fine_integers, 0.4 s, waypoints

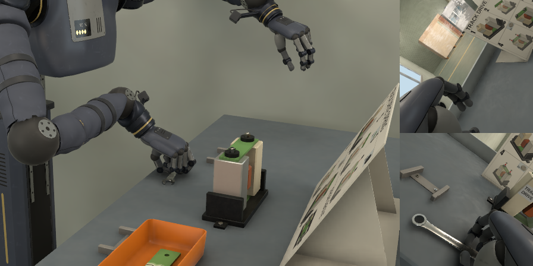R 355 30 -4, 6 15 -99, 96 28 10, 4, tips 18 32 106, 18 59 108, 7 45 64, -10 41 58, -21 42 52. L 508 381 225, 32 11 -94, -90 36 -26, 34, tips 15 -23 124, 24 -71 125, 6 -72 125, -10 -40 66, -22 -39 59. Base. Camera 1103 -1195 585, -46 83 -32, 87 50 3
35459,3031,-369,-18458,-24787,-2387,422,1797,3248,10552,1847,5867,10790,676,4473,6447,-971,4137,5811,-2142,4160,5236,50827,38051,22492,-16090,23021,-1309,3371,1513,-2269,12393,2360,-7107,12526,625,-7173,12490,-976,-4027,6581,-2162,-3902,5922,0,0,0

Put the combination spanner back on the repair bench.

35540,3049,-520,-18449,-24798,-2371,2144,1697,1961,10753,1746,6844,10793,626,4453,7101,-971,4080,6243,-2091,3960,5487,50850,38071,22476,-16095,23025,-1306,3344,1532,-2332,12396,2357,-7111,12524,623,-7177,12486,-981,-4043,6571,-2144,-3910,5958,9,0,8
